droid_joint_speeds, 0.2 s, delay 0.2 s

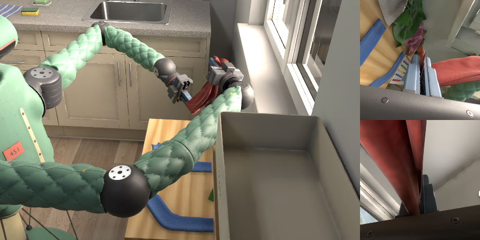R joints 98 1 -89 73 12 54 103, 672 426 374, -59 80 10, -77 -60 24, 4. L joints 81 98 -79 135 91 -23 97, 614 398 190, 74 -56 -38, 36 -15 92, 4. Torso joints 463. Camera 897 -750 933, -23 79 -56, 96 29 3

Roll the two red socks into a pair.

[0.01, -0.10, -0.06, -0.12, 0.05, 0.05, 0.17, 0.97, -0.02, 0.03, 0.03, 0.03, -0.20, 0.00, -0.40, 1.00, 0.000]
